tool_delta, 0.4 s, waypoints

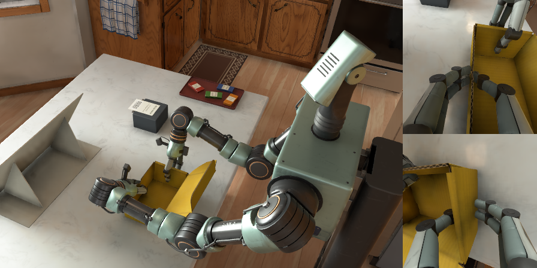R -64 1123 997, -16 92 -35, 37 38 85, 19, tips 0 -21 144, 12 15 144, -12 15 145. L -172 1105 928, 34 66 67, 92 -8 -39, 0, tips 0 10 144, 12 -4 145, -12 -4 146. Base. Camera 2073, 3 67 74, 100 -4 0

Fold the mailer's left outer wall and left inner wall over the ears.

R499506497513499500485t500521491i500485495m500484495 L498500501500500500500t500479488i500515492m500520489 B500500500
